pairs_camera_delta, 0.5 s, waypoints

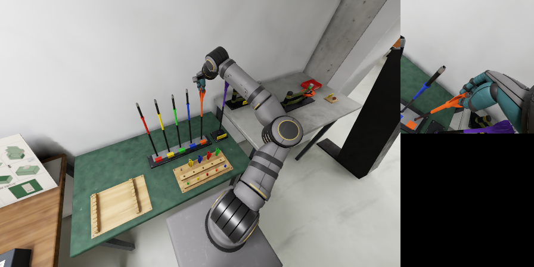R 6 -209 716, -1 61 79, -34 -75 57, 6, tips 12 30 104, 20 48 105, 5 49 106. Base. Camera 824, 0 -65 -76

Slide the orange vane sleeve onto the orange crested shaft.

position x=+0 y=+0 z=+0 grip=+8 thumb thumb_x=+0 thumb_y=-4 thumb_z=+0 index index_x=+0 index_y=+4 index_z=+0 middle middle_x=+0 middle_y=+3 middle_z=+0
